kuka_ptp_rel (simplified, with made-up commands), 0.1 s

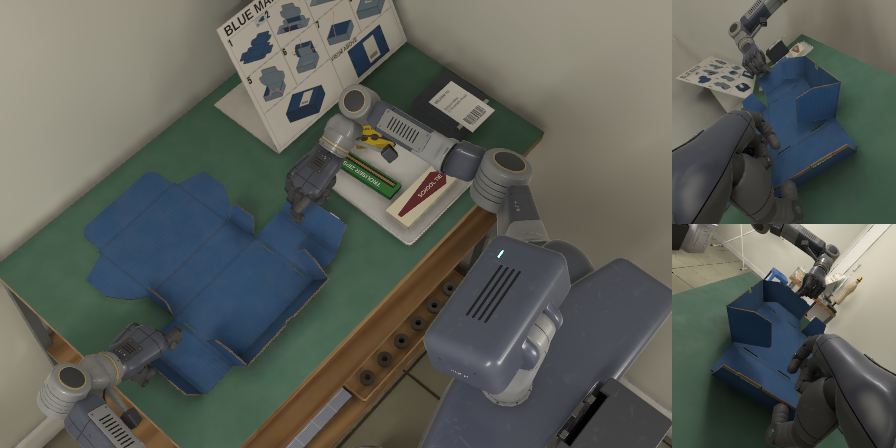R joints 40 72 -74 45 120 -88 -91, 563 -203 56, -1 30 -95, -3 95 30, 23, tips 15 21 105, 16 75 107, 6 43 74, -10 40 66, -22 39 60. L joints 42 62 -57 57 102 -90 -80, 549 192 57, 1 -30 -95, -3 95 -30, 25, tips 16 -20 106, 16 -76 107, 6 -44 74, -10 -40 66, -22 -39 60. Torso joints 499. Base. Camera -92 506 1604, 33 -40 -85, -75 -66 2

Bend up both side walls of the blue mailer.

R: PTP_REL {A1 -0.61, A2 0.30, A3 -1.77, A4 2.37, A5 -2.98, A6 2.37, A7 2.66}
R: GRIP(23.7)
R: SET_thumb({thumb_x -0.5, thumb_y -0.9, thumb_z 0.0})
L: PTP_REL {A1 -1.12, A2 0.31, A3 -1.81, A4 1.20, A5 -2.89, A6 1.27, A7 1.89}
L: GRIP(23.0)
